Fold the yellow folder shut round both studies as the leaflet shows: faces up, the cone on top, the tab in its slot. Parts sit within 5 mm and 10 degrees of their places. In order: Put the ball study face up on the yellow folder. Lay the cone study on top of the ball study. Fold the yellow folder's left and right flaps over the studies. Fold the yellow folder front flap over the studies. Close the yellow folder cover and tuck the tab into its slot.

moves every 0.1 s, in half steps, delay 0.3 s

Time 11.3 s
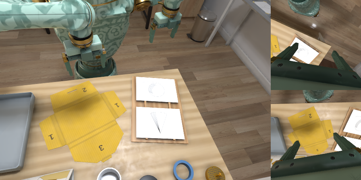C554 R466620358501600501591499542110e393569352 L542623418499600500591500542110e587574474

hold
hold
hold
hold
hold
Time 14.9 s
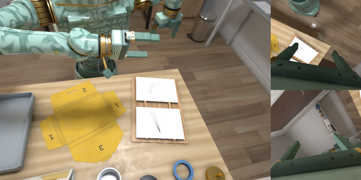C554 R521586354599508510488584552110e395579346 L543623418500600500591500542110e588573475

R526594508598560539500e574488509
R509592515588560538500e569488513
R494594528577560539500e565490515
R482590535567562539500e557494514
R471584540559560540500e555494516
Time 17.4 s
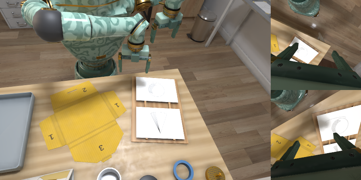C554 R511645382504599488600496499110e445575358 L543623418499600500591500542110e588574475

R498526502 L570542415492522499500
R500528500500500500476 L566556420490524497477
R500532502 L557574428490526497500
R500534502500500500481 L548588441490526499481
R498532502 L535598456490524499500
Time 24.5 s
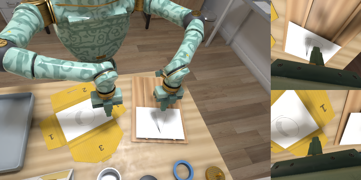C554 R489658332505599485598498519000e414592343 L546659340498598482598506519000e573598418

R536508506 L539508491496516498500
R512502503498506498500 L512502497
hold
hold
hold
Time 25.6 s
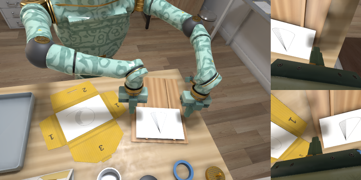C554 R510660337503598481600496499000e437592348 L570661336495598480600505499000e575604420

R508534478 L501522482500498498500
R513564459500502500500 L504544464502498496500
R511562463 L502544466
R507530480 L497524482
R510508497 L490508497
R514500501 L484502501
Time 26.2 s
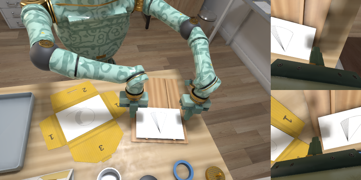C554 R511667333503598481600497498000e439597349 L571666332495598481600504499000e570607415

R514500499 L484500499
R510496499 L486496501
R500484496500492498500 L474484506500494502500e510482507
R484470493500484498500 L457470513498486502500
R455462491500480496500 L429464519498482504500
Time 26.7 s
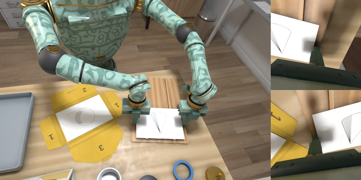C554 R513671330502598481600497498000e442601350 L569669330497598481600503500000e567609412

R430464493500480496500e416470470 L402466521500482504500
R414472496500482496500 L386474520500482504500
R406480497502482496500 L376480521500484506500
R404486501502482498500 L372486521500486506500
R404488501502484498500 L372488519498486506500
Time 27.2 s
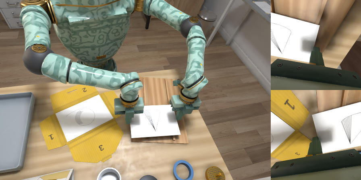C554 R504665327504598481599498510000e431597346 L559663333501598481599501512000e571602415

R404490501502484496500 L372492519498486506500
R404494503502484496500 L372494519499488508500e456472469
R408498504502486498500 L372496519500488506500e450478466
R408500504504486498500 L372498519498486506500e442480464
R410502502504484496500 L372502519497486508500
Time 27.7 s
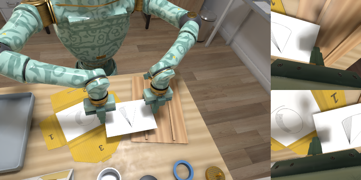C554 R477662325507598481597498524000e402594342 L530660339504598481597501526000e566596411

R410502502502482496500 L370502519497486508500
R414506502502482496500 L372506519498484506500
R422510503502480496500 L378510522498482506500
R442516500504478496500 L394514521498480506500
R464520497504476496500 L415516518495480508500
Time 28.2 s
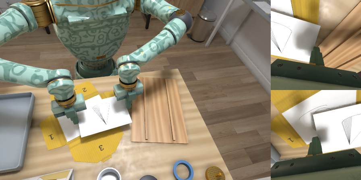C554 R450663323509598482593498537000e375597348 L502661345506598482592501538000e551590402

R488512501502484496500 L445510510495486508500
R505504508502492496500
hold
hold
hold
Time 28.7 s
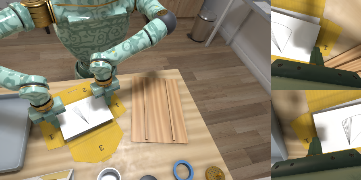C554 R434667321511598484586499551000e361602356 L482665350510598483585501553000e535588397

R515514513504494494500 L482520503498496506500
R517530513504490494500 L479538509498492506500
R517530513504490496500 L480536505
R515516513 L484516499
R513506511 L488504497
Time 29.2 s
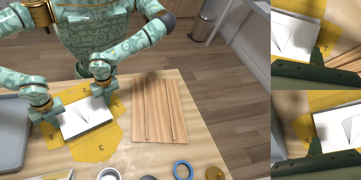C554 R434668321511598484585499552000e361602356 L481667351510598483584501554000e534589396

R507502509 L492498499
R504498506 L496498502
R498494502 L502494504
R494486500 L506486506
R490480495 L512478507
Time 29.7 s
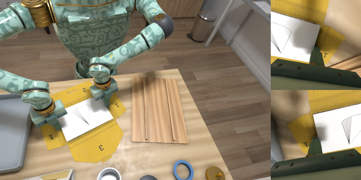C554 R434673320511598485583499555000e362604355 L481672352510598484583501556000e534592396

R485482491508500501500 L515482509503502508500
R479490486516502503540 L523490512509504513540
R469498478518502503540 L533500516511504515540
R464506471518500503529 L541508519511506515523
R466512476518500503500 L537514517511506515500
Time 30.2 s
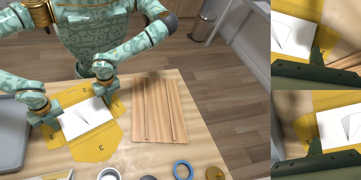C554 R432670320513598488583496556000e360603356 L483669354506598483583504555000e538590397

R475518482518502505500 L527518514513506515500
R488522493 L512522507
R502522502504500502500 L498522500
R509514509 L486514495500500500500
R515512513 L481510491
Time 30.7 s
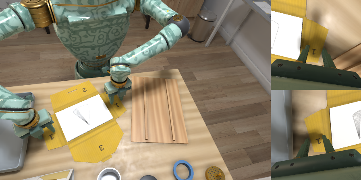C554 R424672314510599505584489553041e362604355 L491671358492599493585510552042e552596402

R517512513 L481510491
hold
hold
R508506507504500494500 L490504495
R508504507 L490500493
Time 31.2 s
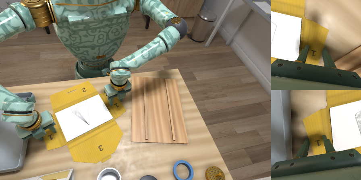C554 R425674314507600505584492553043e364604354 L490673357493600496585509552043e550597401

R506500506e500494500 L490498493
R508498507 L490496495
R508496507 L490494495
R508494507 L492492497
R500496502 L500492502
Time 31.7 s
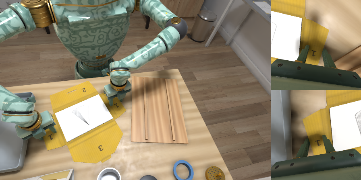C554 R425673314507600505584492553043e364604354 L490673357493600496585508552043e550597401

R494498496 L507496509
R492504495 L510504507
R498510500 L504510502
R508508507 L490508495500500502500
R515506513 L483502491
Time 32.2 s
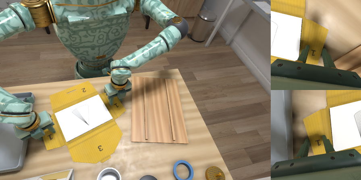C554 R424673314508599506584490553041e364603354 L491672357491599495585510552042e551597402

R515500511 L483496491
R510490507 L492488495
R510480507 L494478498
R509470509 L492470497
R511466509503500492500 L488466495496500506500
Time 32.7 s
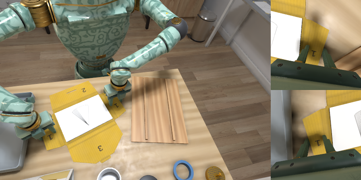C554 R424673314507600505584491553043e364603354 L490673357491600496585510552043e550597401

R515464511507500490500 L484462493493500510500
R521462514509500489500 L481460489491500511500
R527464516507500488500 L477462486493500512500
R531472522502500496500 L469470482498500504500
R533482522498500504500 L465480480502500496500
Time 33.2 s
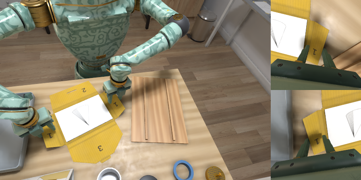C554 R426666315511599507584487553042e363601354 L489666356489599493585513552042e551594402

R523490516 L473490486502500494500
R510496507498500502500
hold
hold
hold
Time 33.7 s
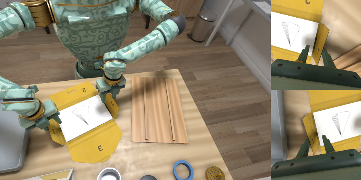C554 R433660319512599508584485552042e365599353 L482659352487599493584515552042e545591400

hold
hold
R506506504496500506480 L496506498505500492480
R508514507491500513468 L492514495509500485468
R506524506491500517500 L492522495511500483500
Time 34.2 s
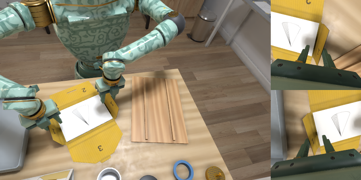C554 R433660319512599508584486552042e365599353 L482659352487599492584515552042e545591400

R502526504491500515500 L498524498509500485496
R502518502493498510500 L500518502505500490500
R500508500 L500508502
L500502502
R500500502500500500503
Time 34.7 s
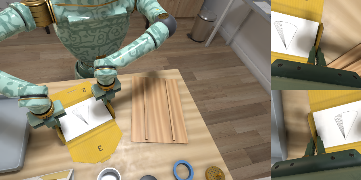C554 R434665320501600501585499553009e369599351 L481664351499600500585501552006e536592396

R500500502500500500503
R500500502500500500491 L500500500500500500494
hold
hold
hold
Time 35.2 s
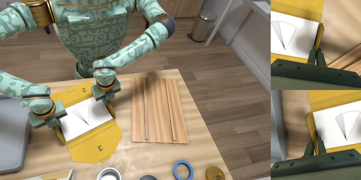C554 R434666320500600500585500553002e369599351 L481665351500600500585500552006e535592396

L498500502
R493500510 L493500510
R487500517 L491500519
R478504523500500502500 L490504529502502496500
R473510520 L494510534505502492500
R471520514498498504500 L498520532507500490500
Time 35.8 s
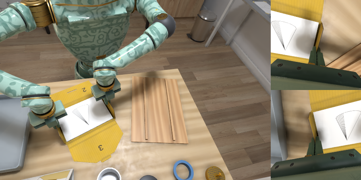C554 R433666320500600500585500553001e369599351 L481665352500600500585500553001e535592396

R475528508498498504500 L502528524507500490500
R486524505 L501526514
R494514502500500502523 L500516506502502496523
hold
hold
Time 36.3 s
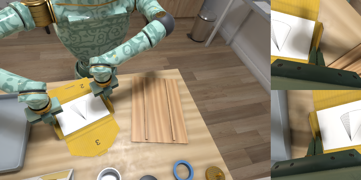C554 R428668324498600499585503553001e364600354 L480667359506600504585493552001e533590396

L500498502
R504496498502498500540 L500496504498500502500
R529482490516500503540 L493484510495500510500
R559466482530500508540e585470456 L487472513491500517500
R582462496535500514540 L480468503484500525500
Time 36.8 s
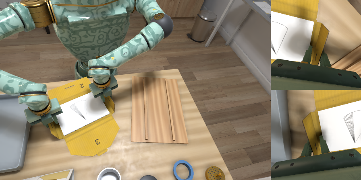C554 R427670324497600499585503553024e364601354 L480669359508600505585491552024e532591396

R585470516531500516540 L469472490482500531500
R574484531521500514500 L459480481480500533500
R560494534510500507500 L455492479480500535500
R548506531 L459504479480500535500
R542514527 L467514480480500535500
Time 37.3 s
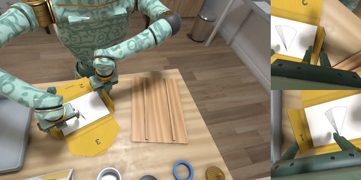C554 R442663324489597522585498553109e385595345 L475663360491599494585511552024e541590398

R533518522 L477520486478500535500
R527518518 L484522493478500535500
R519514513 L492522499480500535500
R511510509 L496520502482500531500
L500512502489500519500
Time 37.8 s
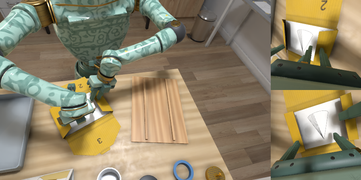C554 R455665331485596526585499553110e397595342 L466664354462589477576545547024e550602401

hold
R500500500
hold
hold
R510504507500494500500
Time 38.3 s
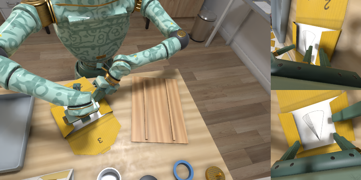C554 R457667333486596525585499553109e399596342 L465667354444575465564566539024e559614407

R519512511500488500500
R515524509500490500500
R506530502 L500504502
R500522500 L500492502
L496478506502502498491
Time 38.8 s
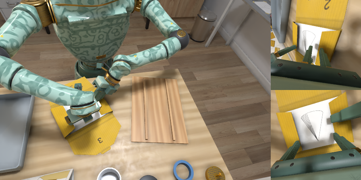C554 R459669334484596525583499556109e401597342 L465667354444575466564566539023e559614407

L484474525509502489500
L471480548515502479493
L457492571518504475500
L450502583518504477495
L444508588515504481500
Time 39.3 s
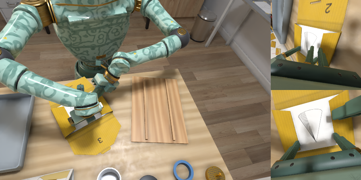C554 R460672334483596524582500558110e403599342 L464663356446578468566563540015e558610406

L442510590513502481500e424456471
L444514588513502481500e416458474
L446518586515504481500
L453522577520504477500
L463530564520504473500
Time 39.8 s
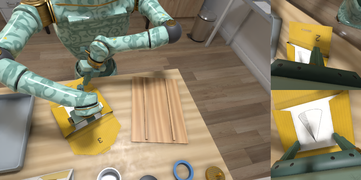C554 R460672334483596524582500558110e403599342 L451664378462590481578543546000e542598398

L480544533514502471500
L495554508506502472500
L502536496501502482500
L502514498
hold
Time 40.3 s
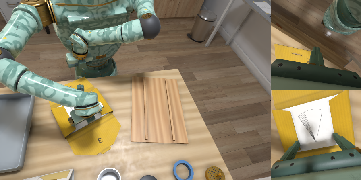C554 R460671334484596524582499558109e403599342 L440672395483598496586517548000e518593394

hold
hold
hold
L500500498
L500502498
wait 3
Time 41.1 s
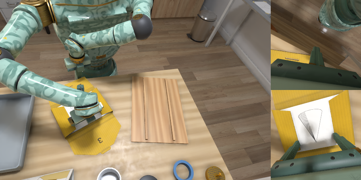C554 R460671334484596524582499558109e403599342 L441676395490599496587510547000e513594393

L512500495502500498500
L523498490
L519478491
L509456493
L509444489
L511442483
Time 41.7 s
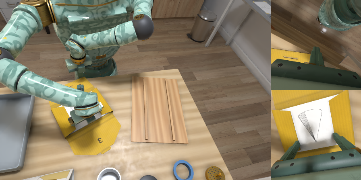C554 R460671334484596524582499557109e403599342 L443677394491600497587509548000e515594393

L516440475
L520442467498498500500
L527442458493498510500e553482510
L533446452489500519500e581496512
L538458446484500527500e593518513
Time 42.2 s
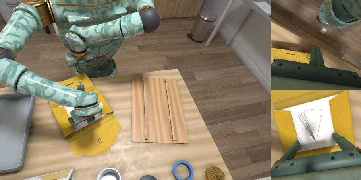C554 R461671334484596524582499557109e403599342 L445663392491600497588509547000e519585395

L540474445482500531500
L542496441482500533500
L542516441482498533500
L535538452482496533500
L524550468482492531500
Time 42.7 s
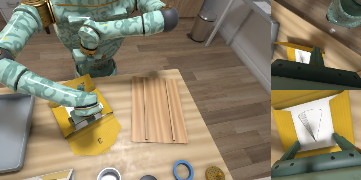C554 R461671334484596524582499557109e403599341 L454651379473595487584530546000e539586398

L511556485484490525500
L504556494487490519500
L500550498489490515500
L500540500493490512500
L498532504498494506500
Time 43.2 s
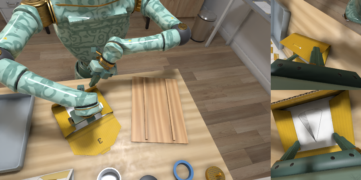C554 R461671334484596524582499557109e403599342 L461660369449581471569559542000e558608405

L493528508
L493520508
hold
L498516504504500498500
hold
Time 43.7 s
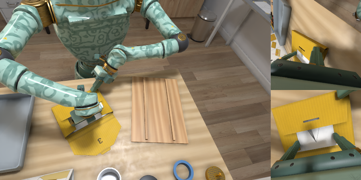C554 R461671334484596524582499557109e403599341 L462667368444573462560568542000e562621410

hold
R496490502
R500472496500498498494 L500518502
R522466465493498491500
R547472433483500487481
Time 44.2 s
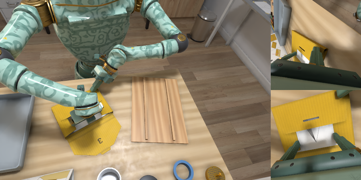C554 R461671334484596524582499557109e403599342 L461667369444573461560568542000e562621410

R562490414483500487500
R565502406485500489482
R567508402485500489500
R569514403483500489494
R567522406479500486500
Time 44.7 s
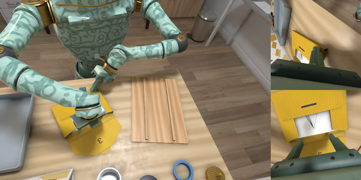C554 R468666323491598516582498558084e408598342 L461667369443573461560569542000e562621410

R560530416477500486500
R536532448483500489500
R516534477
R503522492
hold
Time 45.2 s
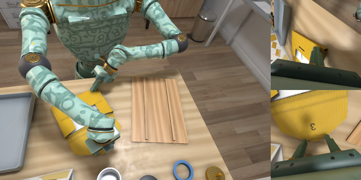C554 R485670299501600502581498558060e430606345 L461667369443573462560569542000e562621410

hold
R498502502500502500490
R494500506500504500500e484488495
hold
hold
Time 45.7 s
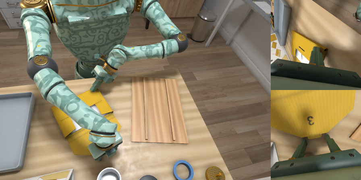C554 R486674297503600498582499558060e432609346 L461667369443573461560569542000e562621410

R500500502
R500500500500500500480
R500500500
hold
hold
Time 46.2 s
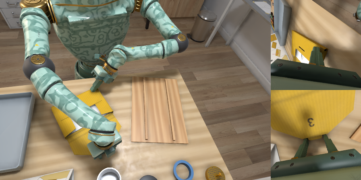C554 R486674298503600498583499556050e430607345 L461667369443573462560569542000e562621410

R500500500498500498500
R498498500487500491500
R496496502475500482500
R496496504469500478500
R498496504469500478500
R498496506469500478500
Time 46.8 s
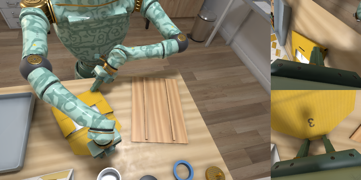C554 R486674298505600493582499557042e426606344 L461667369443573462560569542000e562621410

R498496506471500478500
R498496506471498478500
R498496506471498478500
R497498508469498478500
R497498508471498478500
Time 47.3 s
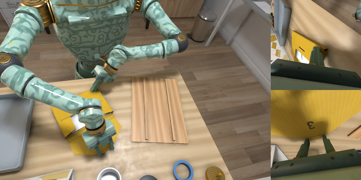C554 R485673298525590464583500556042e406604341 L461667369443573462560568541000e562621410

R500498506469498478500
R500498506471498480510e469534508
R500498504483498487506
R500500502496500496500
R502500496513500509500
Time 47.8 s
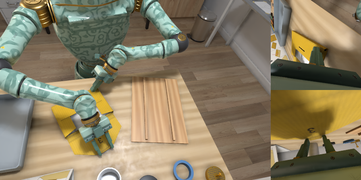C554 R485672298541568440583499556042e395611343 L461667369443573462560568541000e562621410

R503498492527500520500
R505498488533498522500
R507502486535500522500
R509504487534500524500
R509504489534500524500
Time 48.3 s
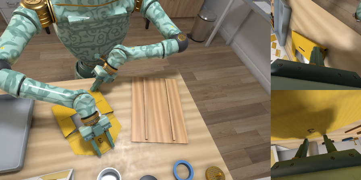C554 R485671298541569441583499556048e396610342 L461667369443573462560568542000e562621410

R505504490533500522500
R502506494531500522476
R500506500527500518500
R500504504519500513500
R498502502510500507500
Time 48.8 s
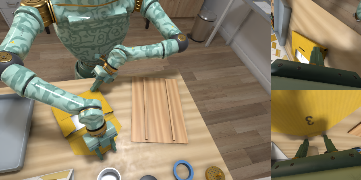C554 R487672295525590465583499556048e410603341 L461667369443573462560568542000e562621410

R498502502504500502500
R496500504504500500500
R493498508504500502500
R493494510506500504500
R491494513508500507500
